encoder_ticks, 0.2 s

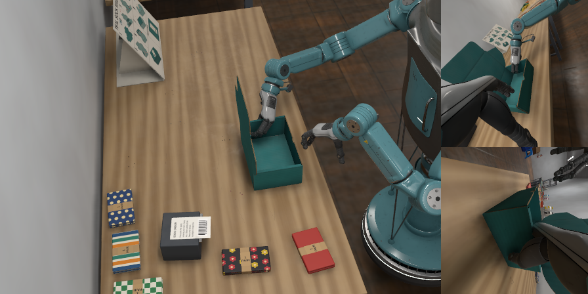R joints 57 21 -40 74 62 -56 -74, 663 -112 811, 56 -2 -83, 4 100 1, 3, tips 14 48 122, 20 66 124, 4 67 125. L joints 54 33 -28 117 60 -93 2, 500 151 931, 0 0 -100, -67 74 0, 96, tips 15 12 123, 21 -106 124, 4 -107 125. Torso joints 234. Base. Camera 892 1251 2119, -5 -71 -71, -99 14 -7
2695,2287,1594,2891,2749,1409,1200,3,14,48,122,20,66,124,4,67,125,2659,2428,1730,3376,2727,988,2074,96,15,12,123,21,-106,124,4,-107,125,234,0,0,2048

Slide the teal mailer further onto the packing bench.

2691,2287,1593,2884,2750,1415,1193,0,14,51,121,20,64,123,4,66,124,2629,2441,1747,3385,2674,1008,2139,93,15,7,124,21,-100,125,4,-102,125,234,0,0,2048
